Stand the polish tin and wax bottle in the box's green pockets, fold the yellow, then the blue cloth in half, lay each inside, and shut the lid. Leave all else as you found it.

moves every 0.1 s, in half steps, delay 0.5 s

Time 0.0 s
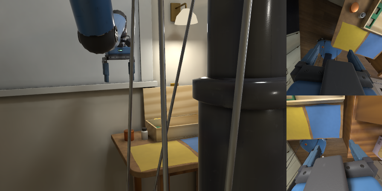C508 R599522500500600500590500543094e576489427 L474516477500600500590500543094e470480400

hold
R487500494502504502500 L493500493502502500500
R465500486505508503500 L483502485504506501500
R441498474507514507500 L471504473506510501500
R423496465510518508500 L461504462508512501500
R412496461512520510500 L454504457509514503500
R408498459512522510500 L452504458511516502500
R407500457510524510500 L454506459511516502500
R408500459508524509500 L456506459509514503500
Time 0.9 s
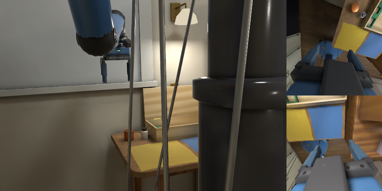C508 R594522498498600502592501539094e574490425 L472516475499600502592500540094e469481398

R410500459506522509500 L456506459509514503500
R410498461504522510500 L454506459511514502500
R408498459501522508500 L454504457511516502500
R407500457501522506500 L454504457509516503500
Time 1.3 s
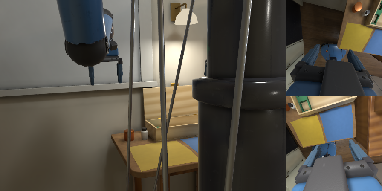C508 R574522489493599512597504523094e568494411 L461517465499599510596498529094e466487386

R409500457501522506500 L454506459509514503500
R410498459501522506500 L454506459511514502500
R410500459499522506500 L454506459511516502500
R410500459499522506500 L456504459509516503500
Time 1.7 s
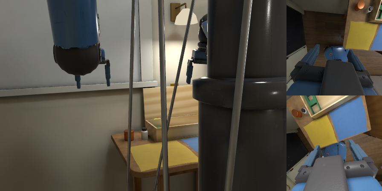C508 R553521480490598518599510506094e565496398 L451519456499598518598497518094e463492374

R412498461501522506500 L458504459509514503500
R414498462501520506500 L459506461509512503500
R430500470501516506500 L466504469509510503500
R450500478501512504500 L476502478506508501500
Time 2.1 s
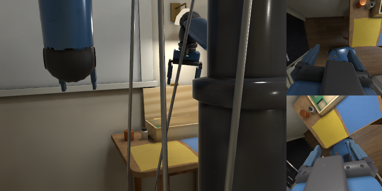C508 R533521470490597521598513488094e566496390 L440520447501597526600498506094e463495363

R472500489498506502500 L486502488
L495500497
hold
hold
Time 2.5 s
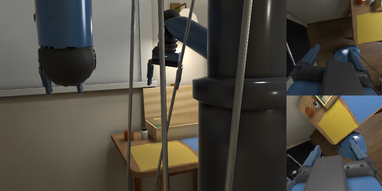C508 R514521462489597523595517473094e567496391 L431521438502595532600499495094e464496354

hold
B501497499
B503488496
B505476493
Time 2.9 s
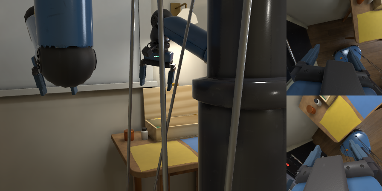C508 R509521460489597523593518469094e566496393 L428521436503594534600500492094e465496352

R507502505 B507464490
B509454487
B511447484
B511443483
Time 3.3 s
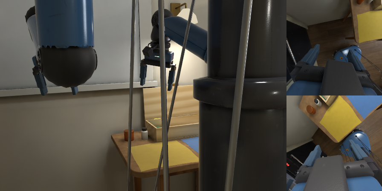C508 R509521460489597523593518469094e566496393 L429521436503594534600500492094e465496352

B512440483
B512440483
B511442483
B510447484
